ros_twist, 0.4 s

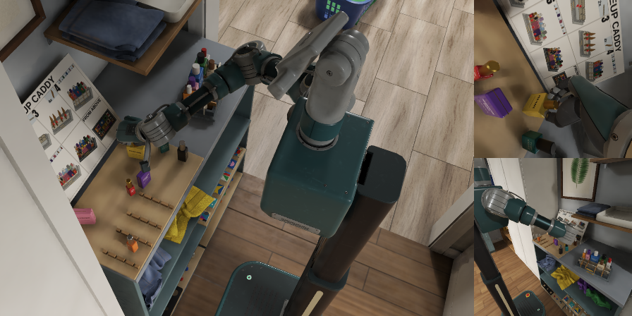R 560 -126 87, 7 -40 -91, 98 18 0, 25, tips 15 27 125, 24 67 125, 7 66 126, -10 40 66, -22 39 59. Base. Camera 42 571 1321, 15 -52 -84, -93 -36 6

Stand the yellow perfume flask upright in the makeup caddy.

twist: {linear: {x: 0.000, y: 0.000, z: 0.000}, angular: {x: 0.00, y: 0.00, z: 0.00}}
gripper: {position: 0.001}
thumb: {thumb_x: 0.000, thumb_y: 0.012, thumb_z: 0.000}
index: {index_x: 0.000, index_y: -0.012, index_z: 0.000}
middle: {middle_x: 0.000, middle_y: -0.015, middle_z: 0.000}
ring: {ring_x: 0.000, ring_y: 0.000, ring_z: 0.000}
little: {little_x: 0.000, little_y: 0.000, little_z: 0.000}
cmd_vel: {linear: {x: 0.000, y: 0.000}, angular: {z: 0.000}}
